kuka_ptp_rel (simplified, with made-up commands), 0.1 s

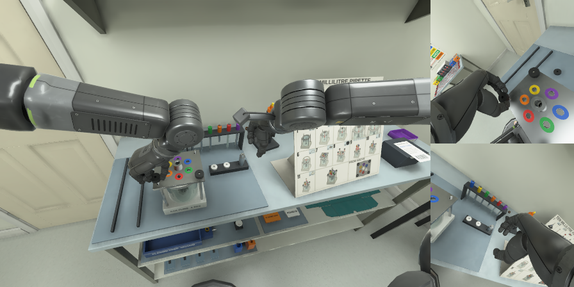R joints 129 58 -118 131 -110 72 -99, 415 -219 1053, 0 0 -100, 100 -9 0, 40, tips 15 19 124, 24 74 125, 7 74 125, -10 40 66, -21 39 60. L joints 117 10 -113 105 99 -103 162, 399 77 1015, 1 0 -100, -26 -97 -1, 18, tips 15 -29 124, 24 -61 125, 6 -63 126, -10 -43 56, -22 -41 51. Torso joints 306. Base. Head -13 41. Camera 89 -20 1403, 71 -16 -68, -22 -98 1

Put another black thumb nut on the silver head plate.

R: GRIP(40.6)
L: GRIP(3.6)
